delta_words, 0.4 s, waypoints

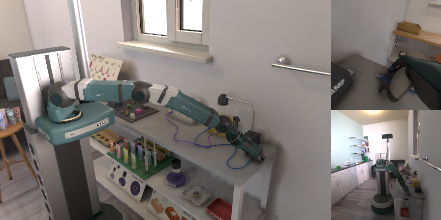R 373 677 990, 29 87 41, 73 7 -68, 0, tips 18 35 105, 19 56 107, 6 44 70. Base. Camera 674, -1 40 92, 100 3 0

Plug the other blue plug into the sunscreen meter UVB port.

R left 1 up 11 near 1 tipaway 0t500504499i501494498m500500496 B500500500
